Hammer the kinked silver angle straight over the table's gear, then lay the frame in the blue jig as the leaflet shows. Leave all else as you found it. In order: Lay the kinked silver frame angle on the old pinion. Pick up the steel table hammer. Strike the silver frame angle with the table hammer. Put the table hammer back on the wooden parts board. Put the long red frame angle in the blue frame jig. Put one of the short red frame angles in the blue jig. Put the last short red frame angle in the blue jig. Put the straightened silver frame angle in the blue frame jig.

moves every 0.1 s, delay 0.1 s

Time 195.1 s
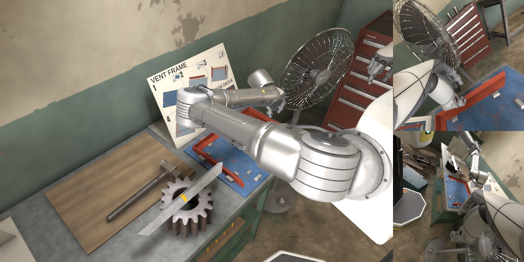C543 R667643472500600500403500477031t513518634i516583636m507547580r489544571e748580416 L583691484505600505428507431030t515473634i526427635m506426635r489457571e499623405

L485471485499506502500e487462498
L484472482498507502500e487464495
L477469475497510502500
L470466467497514502500
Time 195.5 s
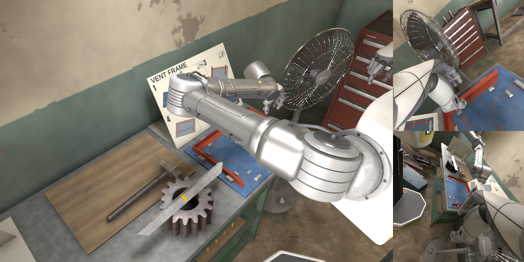C543 R667643472500600500403500477031t513518634i516583636m507547580r489544571e748580416 L577681478503600503422504437042t514478634i526420635m507420635r489457571e493610403

L463475457498517500500
L459485451498519498500
L456494448498521497500
L456497447498522497500
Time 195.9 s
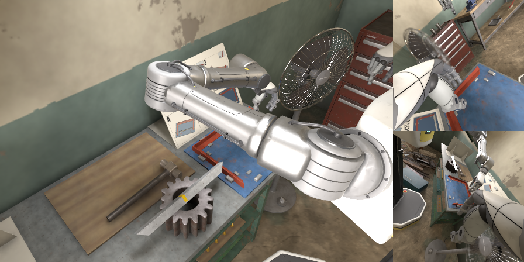C543 R667643472500600500403500477031t513518634i516583636m507547580r489544571e748579417 L563671462503600501410503456042t514479634i526420635m506420635r489457571e480597390

L456498446498522497500
L456498446498521497500
L456499446498521497500e481505457
L456499446498522496500e485501460
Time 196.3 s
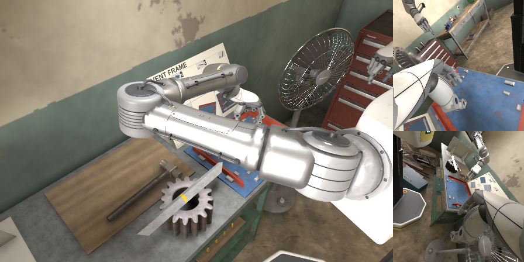C543 R667643472500600500403500477031t513518634i516583636m507547580r489544571e748580416 L543670438507600499401507489042t514479634i526420635m506420635r489457571e466600365

L456498447498522496500e488501461
L456498447498521497500e490500462
L455499447498521497500e492497465
L455499447498522497500e495493466
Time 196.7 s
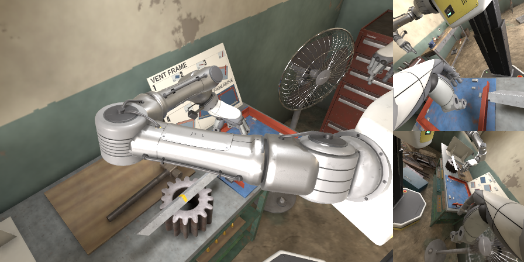C543 R667643472500600500403500477031t513518634i516583636m507547580r489544571e748580416 L527670418511599496402512515042t514479634i526420635m506420635r489457571e462600352

L456499447498522497500
L456499446498522497500
L456498447498522498500
L457500448498521498500e500493472
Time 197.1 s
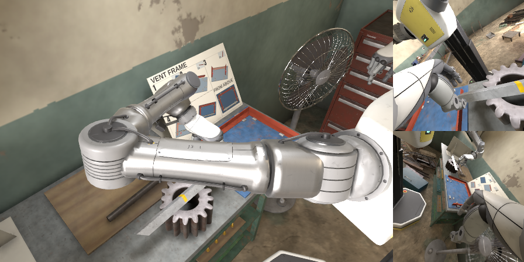C543 R667643472500600500403500477031t513518634i516583636m507547580r489544571e748580417 L509669396514599492412517544042t514479634i526420635m506420635r489457571e461597336

L461506452498519498500e501493476
L467512460498516498500
L481509476498510499500
L493503490
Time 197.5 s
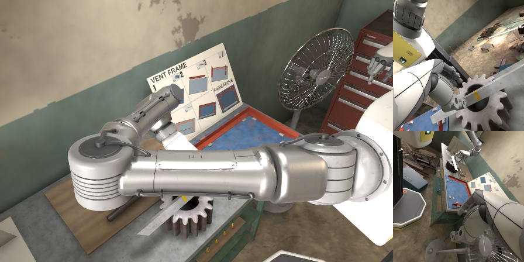C543 R667643472500600500403500477031t513518634i516583636m507547580r489544571e748580417 L493672377516598487427520566042t514479634i526420635m506420635r489457571e461595325

hold
hold
hold
L500500499
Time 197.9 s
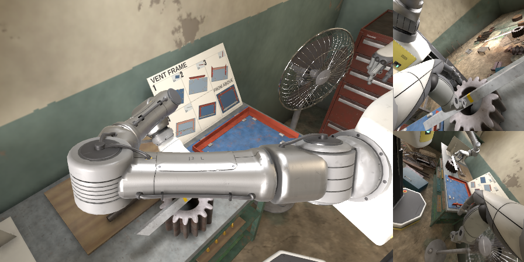C543 R667643472500600500403500477031t513518634i516583636m507547580r489544571e748580417 L491672375515598485429521568042t514479634i526420635m506420635r489457571e461595324

hold
L500501500
hold
hold
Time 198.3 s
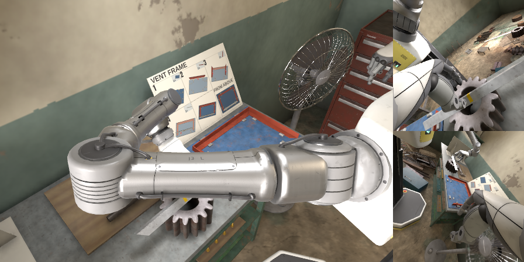C543 R667643472500600500403500477031t513518634i516583636m507547580r489544571e748580417 L491673375515598485430521568042t514479634i526420635m506420635r489457571e461595324

hold
L500508498501501500500
L500517497
L500521498
L501520498
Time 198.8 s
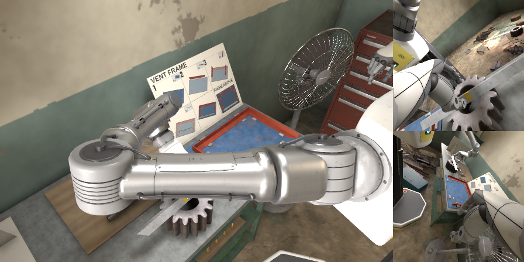C543 R667643472500600500403500477031t513518634i516583636m507547580r489544571e748580417 L491676375515598486430521569042t514479634i526420635m506420635r489457571e461597325

L501517499
L501514499
L500508499
hold
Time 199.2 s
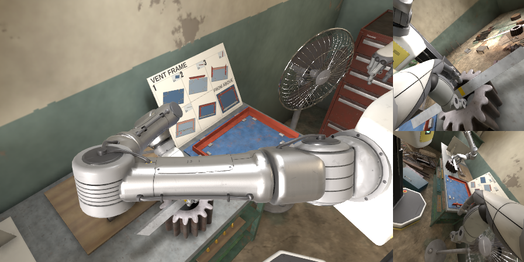C543 R667643472500600500403500477031t513518634i516583636m507547580r489544571e748580417 L491684374515598486430521568041t514478634i526420635m506420635r489457571e461601326

L500501499
Lt499503500
L500500499t500500501i500501500m500501500
Lt501496500i500504500m500504500
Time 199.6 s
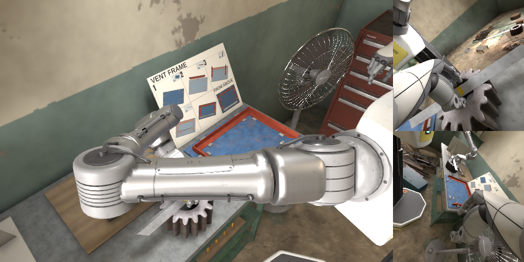C543 R667643472500600500403500477031t513518634i516583636m507547580r489544571e748580417 L491685374515598486430520569040t514476634i526420635m506420635r489457571e461602326

L500499499
Lt501496500i500504500m500504500
Lt500501500i500504500m500504500
Li500504500m500504500
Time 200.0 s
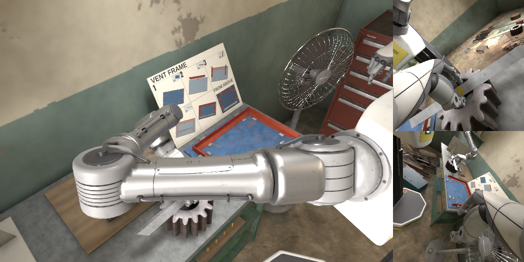C543 R667643472500600500403500477031t513518634i516583636m507547580r489544571e748580417 L491685374515598486430521569032t514474634i526426635m506426635r489457571e461602326

Lt500496499i500501500m500501500
Lt501486497i499504499m500504498r500499498
Lt502478495i499508498m500508497r500500497
L501498499t502478494i499509497m500509496r500500497
L502495498t501482495i499511497m500511497r500500497
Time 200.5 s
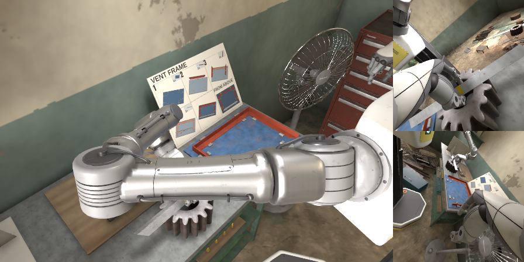C543 R667643472500600500403500477031t513518634i516583636m507547580r489544571e748580417 L491685374515598486430521568020t516465633i525428635m507428634r489456569e461602326

L502492497t498494498i499508498m500508498r500500497
L503491496t496502501i500503500m500503500r500500497
L503490496t496506502i500498501m500499501r500499497
L504489496t496505503i501497502m500498502r500499497
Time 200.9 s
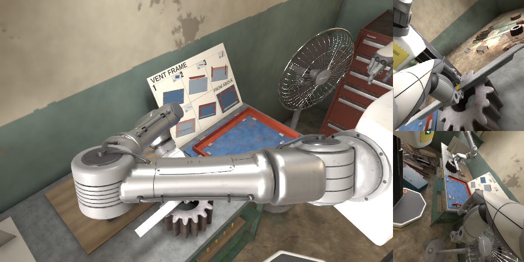C543 R667643472500600500403500477031t513518634i516583636m507547580r489544571e748580417 L492683374515598486430521569003t518456630i525437633m507437632r489456565e461600325

L504488496t496504502r500499497
L505489495500500501500t498509502i501495502m500494502r500501506
L505487494503500503500t498509501i500495501m500494501r500501506
L505487494504500504500r500501506
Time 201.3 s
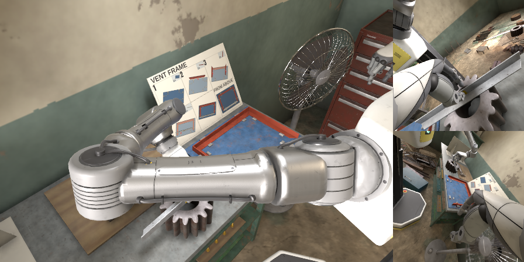C543 R667643472500600500403500477031t513518634i516583636m507547580r489544571e748580417 L493678372514598486430519569019t516466634i526431635m507431635r489456566e461596321

Lm500498500r500500504
hold
hold
L500499501503499503500t500499500i500501500
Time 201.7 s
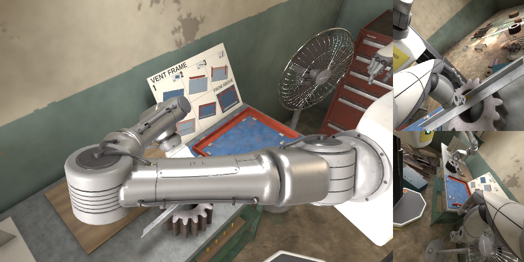C543 R667643472500600500403500477031t513518634i516583636m507547580r489544571e748580417 L494675371510599490429515569026t515471634i525429636m507428635r489457571e462595319

L500498501506499506500t501495500i500505500m500504500
L501496501507499507500i500506500m500505500
L501498501507499507500t501495500i500506500m500505500
L500507501505499504500t501496500i500506500m500505500
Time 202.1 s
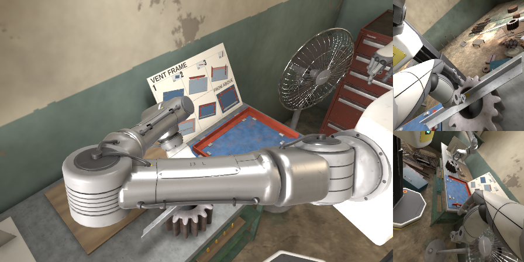C543 R667643472500600500403500477031t513518634i516583636m507547580r489544571e748580417 L494674372503600497428504569017t516466634i525434636m507432635r489456571e462592316

L500515500502499501500t501496500i500506500m500505500
L500517499t501496500i500506499m500505500
L500513499t501496500i500506499m500505500
Lt501496500i500501500m500505500
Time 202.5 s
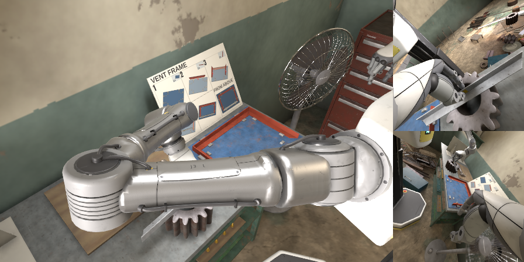C543 R667643472500600500403500477031t513518634i516583636m507547580r489544571e748580417 L494679373500600500427500568007t517462634i526440636m507438635r489456571e462594316

Lt501496500m500505500
L500500499t501496500m500504500
Lt500496499i499503499m500502499
Lt501488495i498508497m499506496r500500497
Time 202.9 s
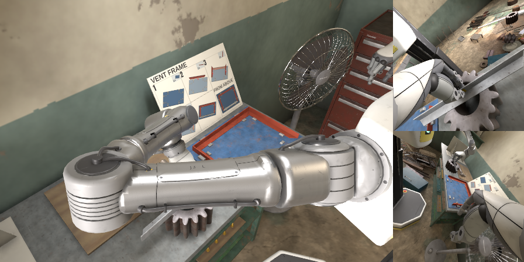C543 R667643472500600500403500477031t513518634i516583636m507547580r489544571e748580417 L494681373500600500427500568000t517458634i525442635m507442636r489456571e462595316

Lt502480492i498511496m499510494
Lt502479491i498511496m499511494r500500497
Lt502479491m499511494r500500497
L500499499t502480492r500500497
Lt502480492r500500497
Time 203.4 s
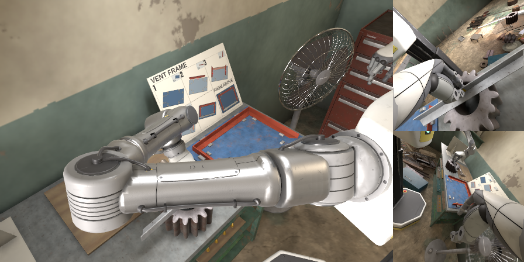C543 R667643472500600500403500477031t513518634i516583636m507547580r489544571e748580417 L494681373500600500427500568000t517457634i526443635m506443635r489456567e462595316

Lt502480492r500499497
Lt502479492r500499497
Lt502479492r500499497
Lt501480491
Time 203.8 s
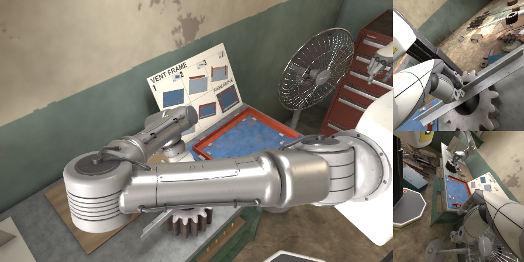C543 R667643472500600500403500477031t513518634i516583636m507547580r489544571e748580417 L494681373500600500427500568000t517457634i526443635m506443635r489455563e462595316

Lt501480491r500499498
L500498499t501480491r500498499
Lt501480492
Lt501480492
